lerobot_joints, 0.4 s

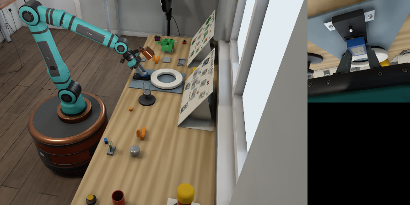R joints 15 -14 129 -7 29 11, 586 -151 53, 55 -21 -81, 35 94 0, 35. Camera 426 -1578 1029, 12 75 -65, 99 -16 0
{"j1.pos": 14.6, "j2.pos": -14.1, "j3.pos": 129.3, "j4.pos": -7.4, "j5.pos": 29.2, "j6.pos": 11.2, "grip.pos": 32}

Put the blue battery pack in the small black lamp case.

{"j1.pos": 14.5, "j2.pos": -13.5, "j3.pos": 130.3, "j4.pos": -7.8, "j5.pos": 27.6, "j6.pos": 11.7, "grip.pos": 0}
